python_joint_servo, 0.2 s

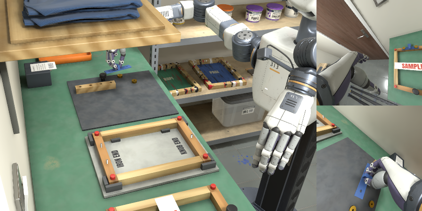R joints 73 111 -80 87 113 -51 -17, 359 -680 137, 0 11 -99, 98 -19 -2, 7, tips 16 36 124, 24 57 126, 6 58 125, -10 43 56, -22 42 51. L joints 110 41 -71 84 71 -102 50, 611 254 412, 0 0 -100, -97 -24 0, 96, tips 15 12 123, 21 -106 124, 4 -106 125, -13 -107 122, -28 -104 102. Torso joints 629. Base. Camera 1209 550 924, -56 -62 -56, -76 65 5
right.servo_j([1.269, 1.940, -1.404, 1.520, 1.967, -0.885, -0.304])
right.gripper.move(0.007)
right.move_thumb(0.016, 0.036, 0.124)
right.move_index(0.024, 0.057, 0.126)
right.move_middle(0.006, 0.058, 0.125)
right.move_ring(-0.010, 0.043, 0.056)
right.move_little(-0.022, 0.042, 0.051)
left.servo_j([1.922, 0.720, -1.238, 1.470, 1.235, -1.779, 0.876])
left.gripper.move(0.096)
left.move_thumb(0.015, 0.012, 0.123)
left.move_index(0.021, -0.106, 0.124)
left.move_middle(0.004, -0.106, 0.125)
left.move_ring(-0.013, -0.107, 0.122)
left.move_little(-0.028, -0.104, 0.102)
torso.move(0.629)
base.move(0.000, 0.000, 0.000)

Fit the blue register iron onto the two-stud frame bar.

right.servo_j([1.268, 1.844, -1.372, 1.566, 1.954, -0.908, -0.360])
right.gripper.move(0.000)
right.move_thumb(0.020, 0.058, 0.115)
right.move_index(0.022, 0.045, 0.121)
right.move_middle(0.005, 0.049, 0.121)
right.move_ring(-0.011, 0.044, 0.055)
right.move_little(-0.021, 0.042, 0.051)
left.servo_j([1.922, 0.722, -1.238, 1.471, 1.235, -1.779, 0.876])
